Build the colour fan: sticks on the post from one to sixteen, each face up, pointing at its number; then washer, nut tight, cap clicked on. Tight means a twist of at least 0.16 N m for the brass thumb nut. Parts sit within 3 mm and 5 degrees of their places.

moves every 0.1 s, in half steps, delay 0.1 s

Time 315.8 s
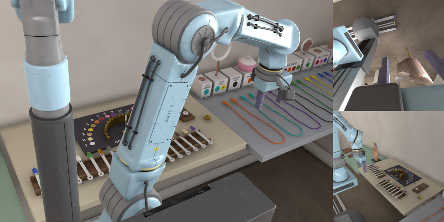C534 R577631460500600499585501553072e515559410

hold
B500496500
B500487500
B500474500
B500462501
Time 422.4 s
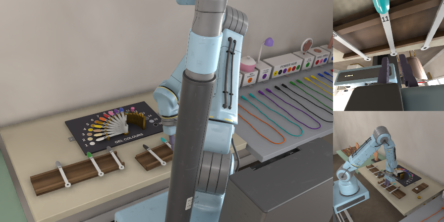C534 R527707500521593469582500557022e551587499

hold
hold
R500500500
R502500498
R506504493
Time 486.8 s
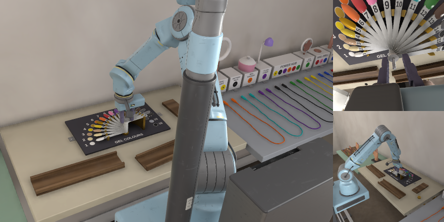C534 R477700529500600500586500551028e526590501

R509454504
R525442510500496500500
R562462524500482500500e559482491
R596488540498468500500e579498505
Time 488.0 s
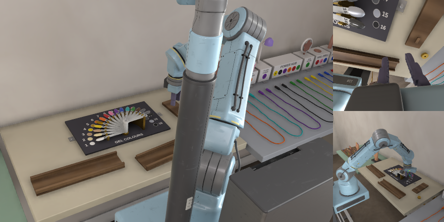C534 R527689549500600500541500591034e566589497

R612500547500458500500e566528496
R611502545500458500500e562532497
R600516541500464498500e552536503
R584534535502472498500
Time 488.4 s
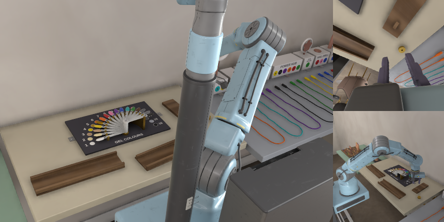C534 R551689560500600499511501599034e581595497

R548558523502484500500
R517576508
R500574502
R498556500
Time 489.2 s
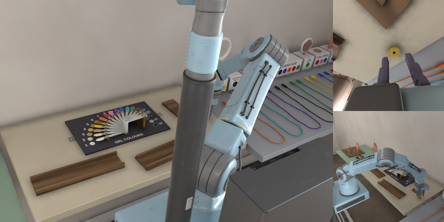C534 R563711565500600500497500600034e587610504

hold
R495500505
R489500512
R479500522
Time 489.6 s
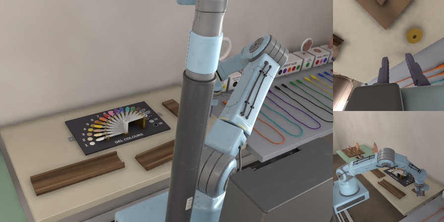C534 R563711565500600500497500600034e587610504

R471500530e481520522
R470500532e481520522
R476500527e482516518
R482500518
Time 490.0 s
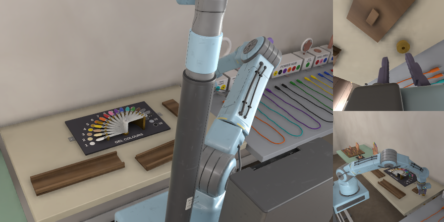C534 R558711571500600500497500600034e583613508

R490500510
R495498505
hold
R500500500
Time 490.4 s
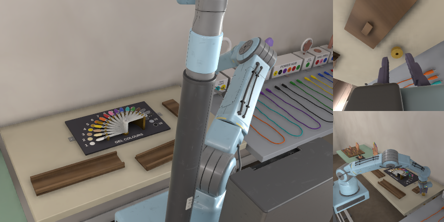C534 R555711574500600500497500600034e581615510

hold
hold
R502506502
R503512505
R501520504
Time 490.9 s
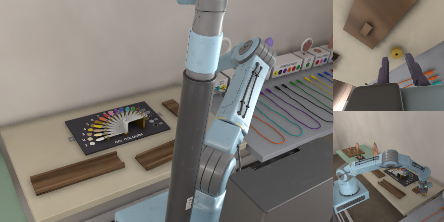C534 R555712574500600500497500600034e581615510

R499522504
R500520502
R502514500
R502508500
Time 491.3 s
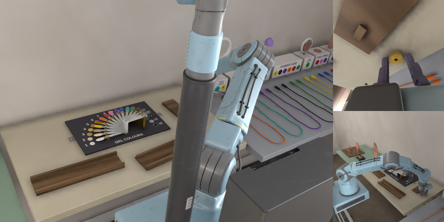C534 R555716574500600500497500600034e581618512

hold
hold
R500500500500500500466
hold
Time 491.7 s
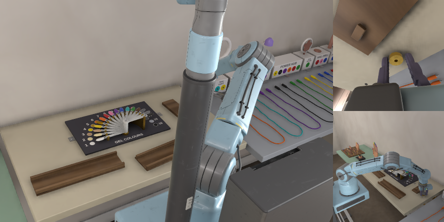C534 R555717575500600500497500600034e581619512

hold
hold
hold
hold
R498488500
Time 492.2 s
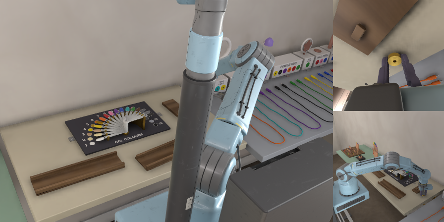C534 R555717575500600500497500600025e581619512

R497474497
R489456494500496500500
R479438485500490500500
R459420472498476500500
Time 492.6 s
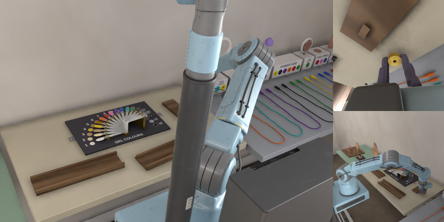C534 R554711574500600500496500600025e580615511

R441412462498464500500e484438470
R424418453498460500500e480440469
R416434446500458500500e474446472
R403456440500456500500e465456480
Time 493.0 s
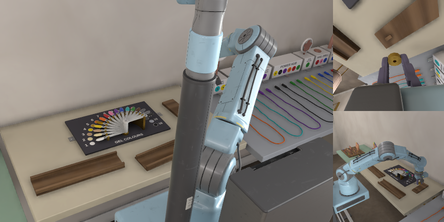C534 R542694566500600500473500596025e577602505

R397482436498456500500e461472491
R392496433498456500500e455480500
R390500431500456500500e452486504
R392500431500456502500
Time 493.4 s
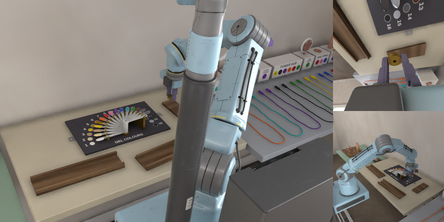C534 R520688553501600500443501582025e568594502

R394500433498458502500
R399500437498460500500
R406500442500464500500
R423500452500472500500e455504508
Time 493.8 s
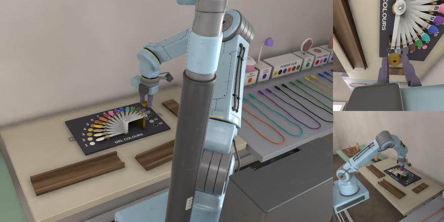C534 R497688538501600499420501560025e556592503

R441502462500482500500
R462506477500490502500
R478510487
R493514494
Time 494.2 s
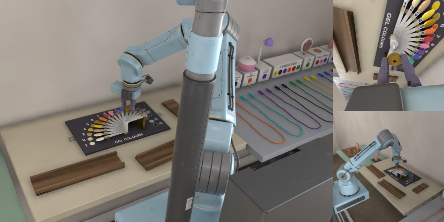C534 R483688530501600500411501546025e547593505

R498516500
R502510500
R502504500
hold
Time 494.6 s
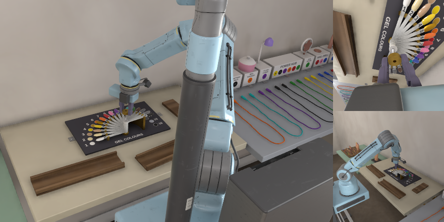C534 R482691529500600499411501546025e546595506

hold
R500504502
R500508502
R500510502
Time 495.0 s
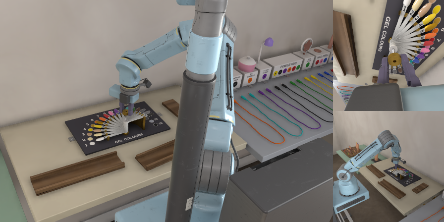C534 R482692529500600499411500546025e546595506

R500510500
R500514500
R498518500
R498518500
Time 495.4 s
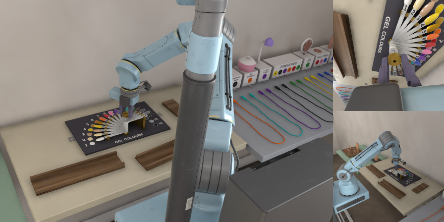C534 R482695529500600499411501546025e545596507

R500514500
R500510500
R500508500
hold
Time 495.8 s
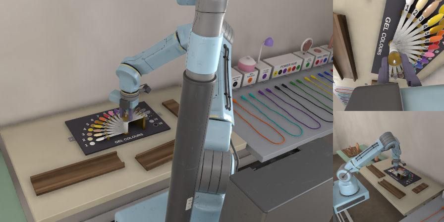C534 R482697529500600499411500546025e545598508

hold
R497504497500526500500
R495504495502556500500
R492504492502582500500e455466474
R489504494500600500500e428450457
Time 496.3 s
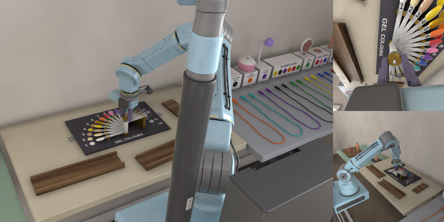C534 R482697529500600500422500563025e543596507

R489502495500606500500e434462463
R486502497500608500500
R485502501500610500500
R485502503500612500500
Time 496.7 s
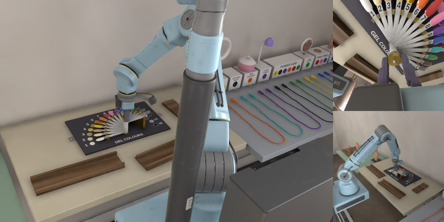C534 R480698527500600500487500599025e531588500

R486502507500610502500
R486502509500612502500
R487502512500614500500
R491502514500612500500e468498487
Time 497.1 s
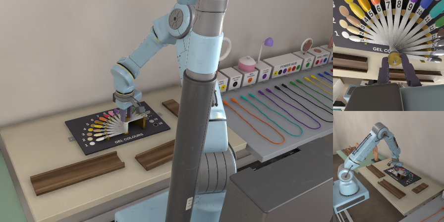C534 R478698528500600499566500575025e523586496

R493502515502612502500e472500488
R495502515502614502500
R498502516500614502500
R500502516500614502500
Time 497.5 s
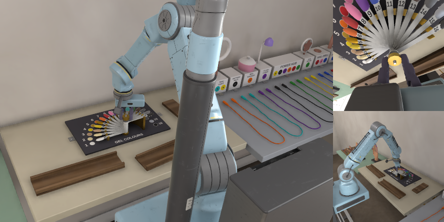C534 R476698530500600500600500502025e516585492

R503502515500612502500
R505502513500612502500
R508502512502612500500
R508502510502614500500e472500486
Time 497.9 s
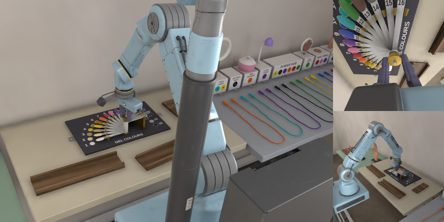C534 R477698533500600499567500426025e509585489

R510502508500614502500e474500486
R509502504500612502500e469502481
R508502502500598500500e473502482
R506502501500578500500
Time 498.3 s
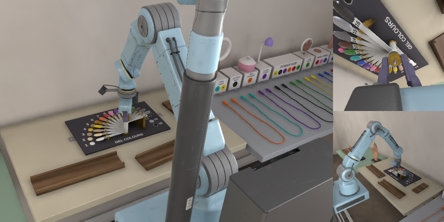C534 R480698534500600500491500400025e502585485

R502502502502548500500
R500502502502520500500
hold
hold
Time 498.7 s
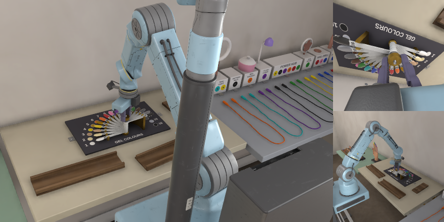C534 R481698533500600500454500411025e499585482

R500500500500500500500
hold
hold
hold
R500500500500500500511
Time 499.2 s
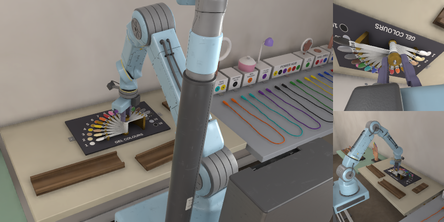C534 R481698533500600500454500411025e499585482

hold
hold
hold
R500500502500494500500
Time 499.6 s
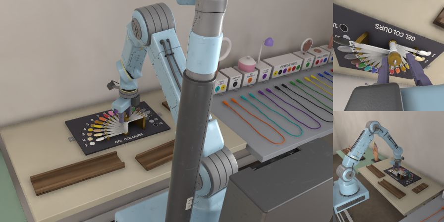C534 R481698533500600500454500411036e499585482

R497500505500470500500
R494502507500442500500
R490502506500416500500
R487500501500398500500
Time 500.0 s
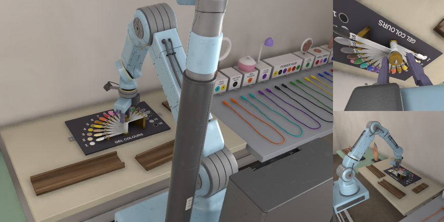C534 R480698534500600500475500403036e501585484

R484500497500390500500
R485500495502390500500e533500520
R486500491502388500500
R490498490500388500500
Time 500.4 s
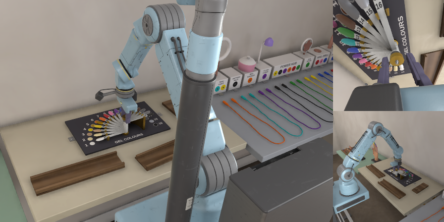C534 R477698534500600500552500415036e507585488

R491500486500390498500
R495500485500390498500
R498500483500388500500
R502500484500388500500e535504518
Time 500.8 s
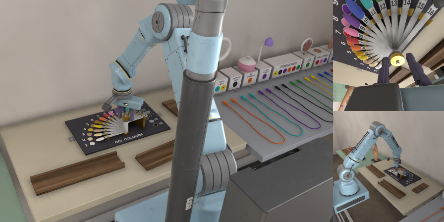C534 R475698531500600500599500483036e513585492

R505502485500388498500e537504518
R509502488500388498500
R511500488500390500500
R512500490500392500500
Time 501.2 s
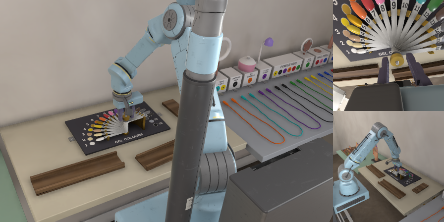C534 R476698528501600500577500563036e521586495

R516500493500390500500
R515500497500390500500
R516500502500392500500
R516502503500394500500
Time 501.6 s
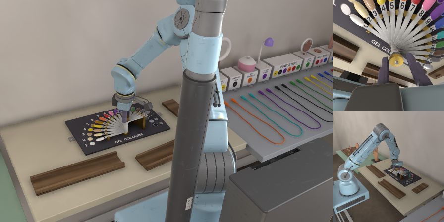C534 R479698526500600500505500600036e529587499

R515502505500396500500e538516521
R513500507500400498500e542522524
R508500510500410500500e536524522
R499500512500428500464e523518517
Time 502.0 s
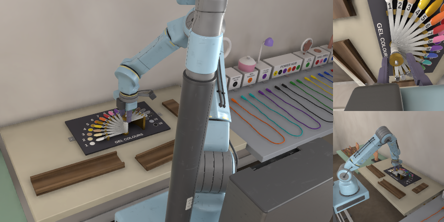C534 R482698527501600500433500574036e537591503

R498500508500456500500
hold
hold
hold
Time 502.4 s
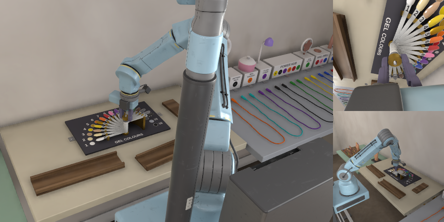C534 R482698529500600500411500545025e540594506

hold
R498500500500528500500
R495500497500556500500
R493500494500582500500e462476475
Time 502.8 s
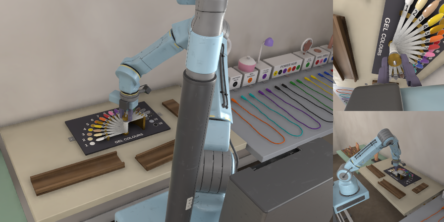C534 R482698529500600500415500552025e539593505

R491500494500598502500e455472472
R489500495500608502500e462480477
R488500497500610500500e464486480
R487500501500612500500e464488480
